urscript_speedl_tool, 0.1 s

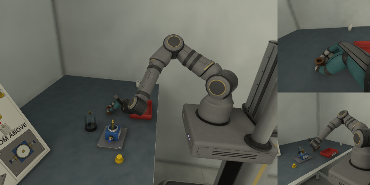R -118 489 757, -78 61 15, 18 0 98, 22, tips 13 22 105, 18 57 105, 3 56 105. Base. Camera 1371, 2 46 89, 100 -5 0

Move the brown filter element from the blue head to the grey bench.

speedl(in_tool([0.054, 0.011, -0.080, 0.00, 0.00, 0.00]), a=5)
rq_move(160)
set_thumb([0.000, -0.049, -0.001])
set_index([0.000, 0.034, 0.000])
set_middle([0.000, 0.037, 0.000])
set_base([0.000, 0.000, 0.00])
